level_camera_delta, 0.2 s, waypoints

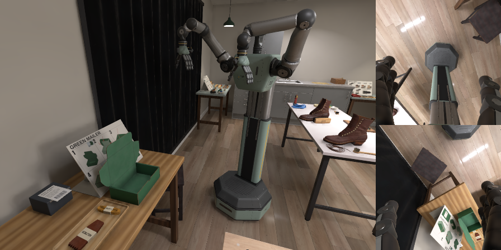R -37 101 1473, 0 100 0, 70 0 -71, 126, tips 0 -75 145, 23 74 147, 0 74 147, -23 74 147. L 330 158 1237, 0 100 0, -70 0 71, 126, tips 0 76 145, 23 -74 147, 0 -74 147, -23 -74 147. Base. Camera 688, 0 36 93, 100 -1 0

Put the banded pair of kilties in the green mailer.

R499500500500500500500 L499500500 B539539467
